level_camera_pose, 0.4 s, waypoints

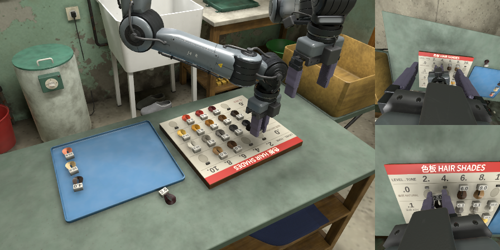R 222 586 714, -1 100 0, -77 0 -64, 23. L 293 379 630, 0 100 0, -90 0 -45, 94. Base. Camera 1461, 1 62 78, 100 -1 0
R556647428499600500423500436023 L573595407500600500410500455094 B500500500

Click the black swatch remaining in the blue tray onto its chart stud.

R563651432499600500414500449000
